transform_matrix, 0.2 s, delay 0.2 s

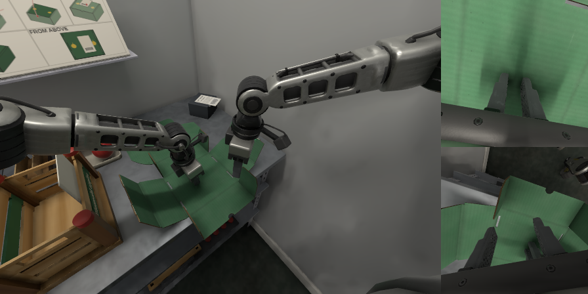R 401 -129 137, 1 4 -100, -85 52 1, 56. L 465 7 16, 6 -12 -99, -89 -46 0, 20. Base. Head -11 45. Camera 119 -16 502, 70 -14 -70, -20 -98 0
right matrix: -0.524 -0.852 0.012 0.401 -0.851 0.524 0.037 -0.129 -0.038 0.009 -0.999 0.137; gripper: 0.056
left matrix: 0.453 -0.889 0.062 0.465 -0.881 -0.457 -0.123 0.007 0.138 0.002 -0.990 0.016; gripper: 0.020
base: 0.000 0.000 0.000
head: -0.200 0.779

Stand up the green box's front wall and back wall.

right matrix: -0.239 -0.970 0.041 0.383 -0.970 0.241 0.035 -0.127 -0.044 -0.032 -0.999 0.111; gripper: 0.062
left matrix: 0.450 -0.891 0.060 0.465 -0.882 -0.454 -0.125 0.007 0.139 0.004 -0.990 0.011
